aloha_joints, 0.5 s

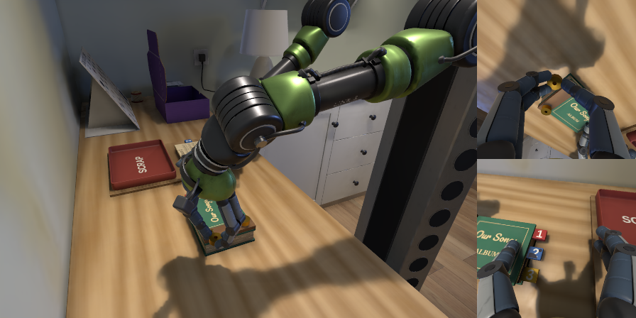R joints -21 8 48 83 -43 -1, 545 40 52, 76 34 -56, 46 -88 9, 120, tips 0 -69 145, 12 68 147, -12 68 147. L joints 11 6 74 31 -57 121, 520 267 75, -6 4 -100, 81 -59 -7, 13, tips 0 15 144, 12 -16 146, -12 -14 146. Torso joints 831. Base. Camera 543 636 423, -15 -87 -47, -99 16 2
[0.197, 0.099, 1.286, 0.537, -1.003, 2.110, 0.10, 0.000, 0.015, 0.144, 0.012, -0.016, 0.146, -0.012, -0.014, 0.146, -0.359, 0.136, 0.839, 1.441, -0.746, -0.016, 0.95, 0.000, -0.069, 0.145, 0.012, 0.068, 0.147, -0.012, 0.068, 0.147, 0.831, 0.000, 0.000, 0.000]

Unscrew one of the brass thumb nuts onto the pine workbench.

[0.328, 0.336, 0.814, 0.627, -1.342, 1.174, 0.00, 0.000, 0.002, 0.139, 0.012, -0.004, 0.142, -0.012, -0.003, 0.142, -0.374, 0.140, 0.821, 1.405, -0.705, -0.011, 0.93, 0.000, -0.066, 0.146, 0.012, 0.068, 0.146, -0.012, 0.068, 0.146, 0.830, 0.000, 0.000, 0.000]
